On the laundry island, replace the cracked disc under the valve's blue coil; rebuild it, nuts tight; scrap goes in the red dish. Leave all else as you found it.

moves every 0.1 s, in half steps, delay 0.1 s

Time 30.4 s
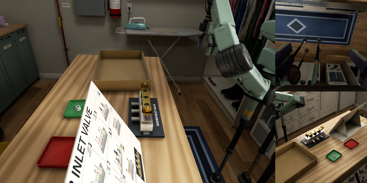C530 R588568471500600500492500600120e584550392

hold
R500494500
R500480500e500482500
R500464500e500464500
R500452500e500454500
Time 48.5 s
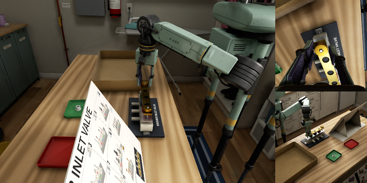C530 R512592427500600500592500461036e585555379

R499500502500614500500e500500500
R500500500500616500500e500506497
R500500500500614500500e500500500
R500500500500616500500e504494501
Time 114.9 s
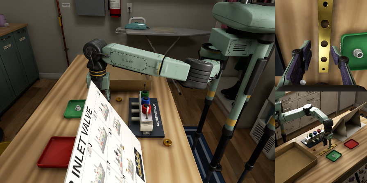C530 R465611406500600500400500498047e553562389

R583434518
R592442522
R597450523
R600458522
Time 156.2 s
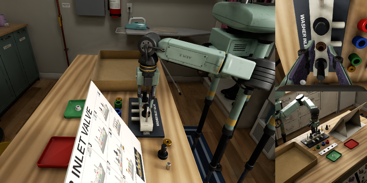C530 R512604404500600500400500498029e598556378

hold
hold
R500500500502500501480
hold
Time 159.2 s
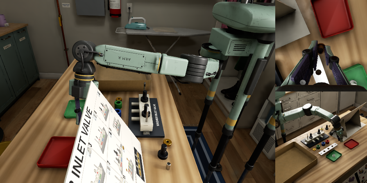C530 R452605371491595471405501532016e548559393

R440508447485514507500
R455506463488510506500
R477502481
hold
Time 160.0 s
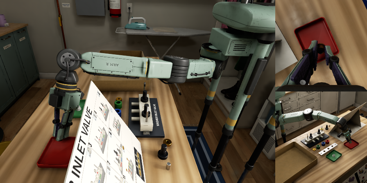C530 R439607359483591463409500541016e537564401

R509514504
R508526503
R502536501
R501534498
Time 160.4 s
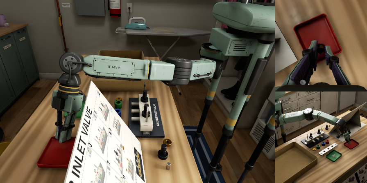C530 R440611360483591463409500541016e539564399

R500522500
R500510500
hold
R500500500
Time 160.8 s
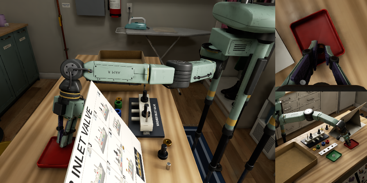C530 R440615360483591463409500541016e539567398

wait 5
R500498500
hold
hold
hold
R500500500500500500513
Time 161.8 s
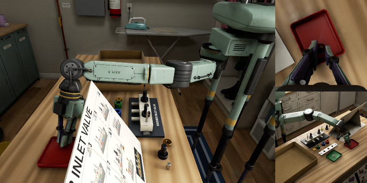C530 R440615360483591463409500541016e539567398

hold
hold
hold
hold
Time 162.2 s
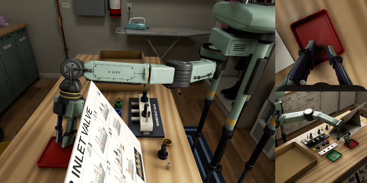C530 R440615360483591463409500541028e539567398

hold
R500492500
R500474500
R499462512503498500500
R497464528507492497500
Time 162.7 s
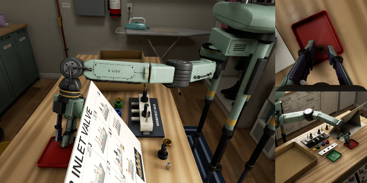C530 R440614360483591463409500541029e539566398

R495474551514486495500
R492484576517480493500
R491492595520476492500
R491500602520476492500
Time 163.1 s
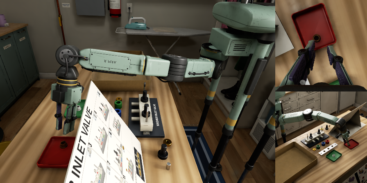C530 R439607370489595470405500533029e534563404

R490504603521476495500
R490506603522476496500
R492504597522478496500
R492504597522478496500
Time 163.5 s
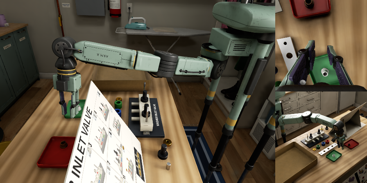C530 R437607392497599483401499515029e527563412

R491504587521478498500
R493502564518482498500
R499500536511488498500
R498500516
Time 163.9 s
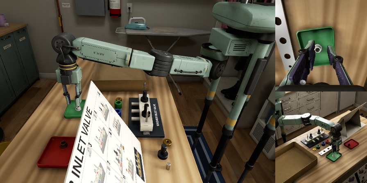C530 R435608409500600498400500500029e524565417

hold
R500500500502500501500
hold
hold
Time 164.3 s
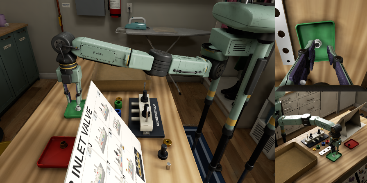C530 R435608411500600500400500498029e523565417

hold
R509518501
R518532503
R514538501
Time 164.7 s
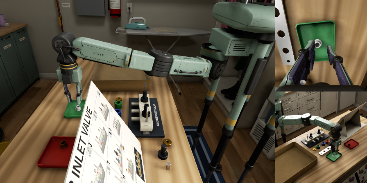C530 R436609412500600500400500498029e525565415

R506534499
R500522500
hold
R500500500
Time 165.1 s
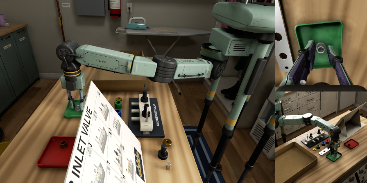C530 R438616412500600500400500498029e527568411

R500500500500500500480
hold
hold
hold
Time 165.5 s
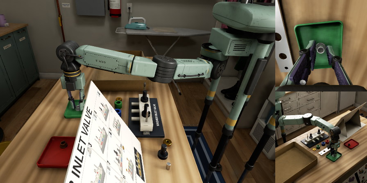C530 R438616412500600500400500498022e527568411

hold
hold
hold
hold
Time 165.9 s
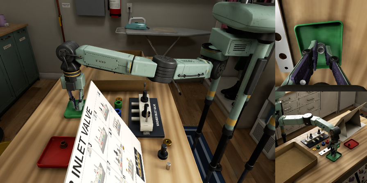C530 R438616412500600500400500498016e527568411

hold
hold
R500484500
R504468501
R521462498
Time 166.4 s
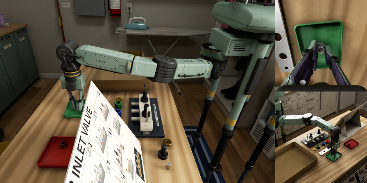C530 R438615412500600500400500498016e527568411

R543464494
R571468490
R591470489
R601474489
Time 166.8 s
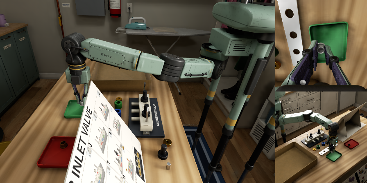C530 R444608411499600500400499498016e535563403

R604478489
R604482489
R604484489
R607488488
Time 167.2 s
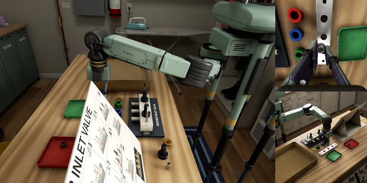C530 R465603409499600499400499498016e554560389

R607490488
R604492489
R607494488
R603498488
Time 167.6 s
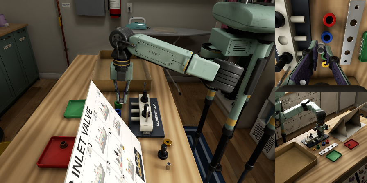C530 R490600406499600500400499498016e575559380

R600504488
R576512493
R548516495e547500497
R524514498e526492501
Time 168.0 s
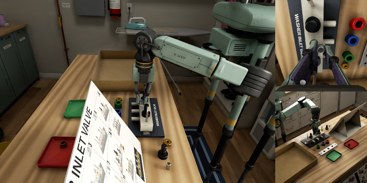C530 R509601404499600500400499498016e593561377

hold
hold
hold
hold
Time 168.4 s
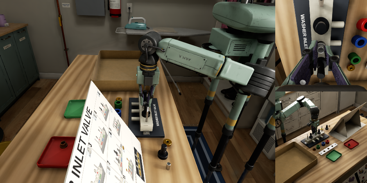C530 R512602404500600500400500498016e597560377

hold
R500504500
R500508500
R500508500
R500506500
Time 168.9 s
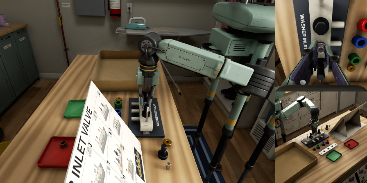C530 R512603404500600500400500498016e597560377

R500506500
R500506500
R500508500
R500510500
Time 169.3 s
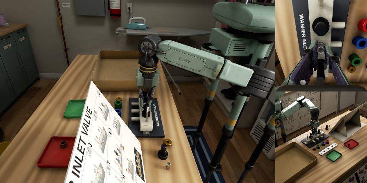C530 R512604404500600500400500498016e597561377

hold
hold
hold
R500502500498500499513
hold
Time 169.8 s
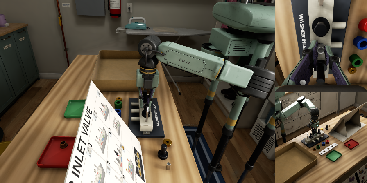C530 R512606404500600500400500498016e597561376

R500500500500500500500
hold
hold
hold
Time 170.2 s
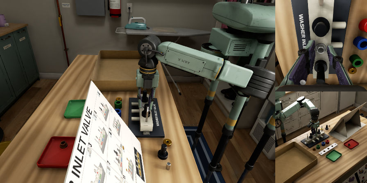C530 R512606404500600500400500498029e597561376

R500492500
R500480500
R504456495500500500495
R511432488
R521424471
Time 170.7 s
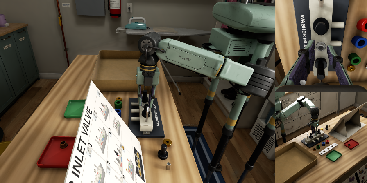C530 R512601404500600500400500498028e597559377

R535436451
R543458430e548490505
R549480412e561480512
R544500404e559488510
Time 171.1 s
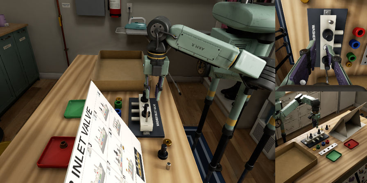C530 R519588394500600500400500498024e604555379

R538514399
R530528396
R523536396e520512500
R516542398e512498504
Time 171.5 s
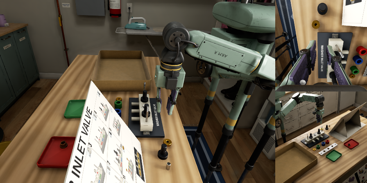C530 R528590373500600501400500498024e614556379

R509544398e500506497
R501550402
R495556408
R490554424
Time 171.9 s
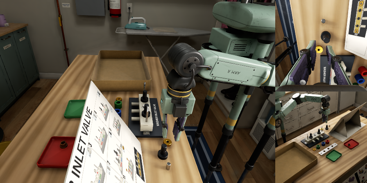C530 R530598354500600501400500498024e614559379

R490546446
R491532471
R495516489
hold
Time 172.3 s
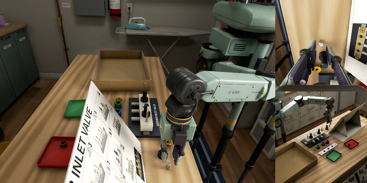C530 R529609339500600501400500498024e609564376

hold
hold
hold
R500514500
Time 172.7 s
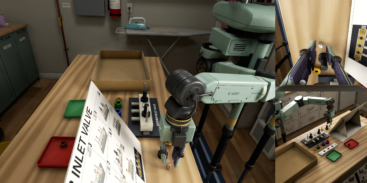C530 R529609339500600500400500498024e610564376

R500528500
R500532500
R500524500
R500512500
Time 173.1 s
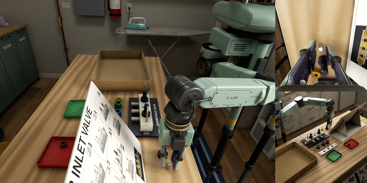C530 R529614339500600500400500498024e610567376

R500504500
hold
R500500500500500500483
hold
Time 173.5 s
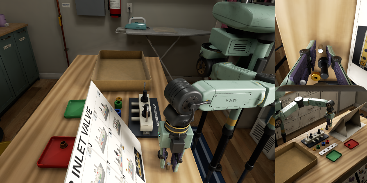C530 R529615339500600500400500498024e610567376

hold
hold
hold
hold
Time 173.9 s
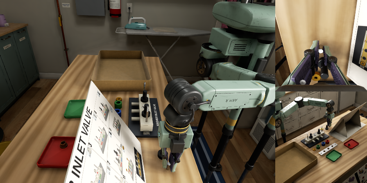C530 R529615339500600500400500498010e610567376

R500500500500500500497
R500500500500500500497
hold
hold
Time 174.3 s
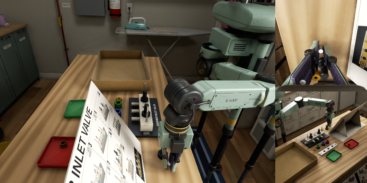C530 R529615339500600500400500498009e610567376

hold
hold
R500490500
R502478501
R509456511
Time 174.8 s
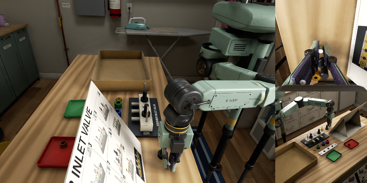C530 R529615339500600500400500498009e610567376

R519442526
R530436554
R538442577
R538454591
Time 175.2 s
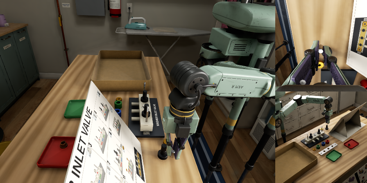C530 R531606343500600500400500498009e615561378

R530464603
R513478608
R499484610
R482490610
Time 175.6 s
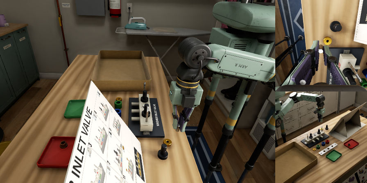C530 R538596363499600499400499498009e625557382

R465496608e472474502
R446502599e450472498
R435504591e431480493
R424508581e409510479
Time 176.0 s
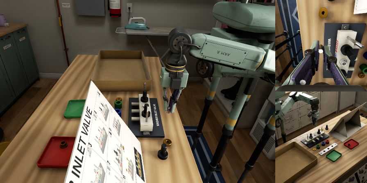C530 R531595388500600499400500498009e620551383

R418512569e402520479
R427516551e417510489
R448516531
R475508514
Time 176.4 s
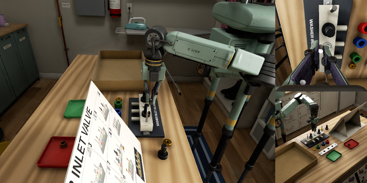C530 R515597402501600500400501498009e601552380

hold
hold
R500500500
hold
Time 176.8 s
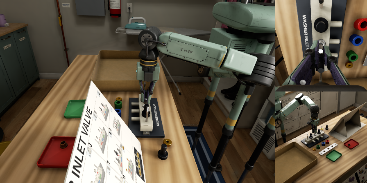C530 R512598404500600500400500498009e598552380

hold
R500502500
R500506500
R500508500
R500508500
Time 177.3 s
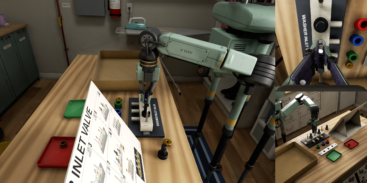C530 R512599404500600500400500498009e598553379

R500506500
R500506500
R500506500
R500510500
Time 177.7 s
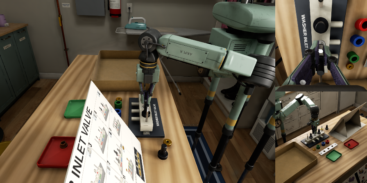C530 R512600404500600500400500498009e598553379

R500512500
R500512500
R500510500
hold
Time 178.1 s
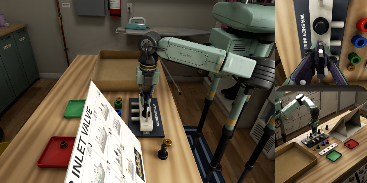C530 R512603404500600500400500498009e598554379

hold
R500500500500500500515
hold
hold
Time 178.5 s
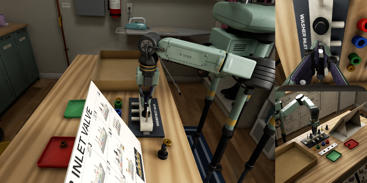C530 R512603404500600500400500498011e598555379

hold
hold
hold
hold
R500486500
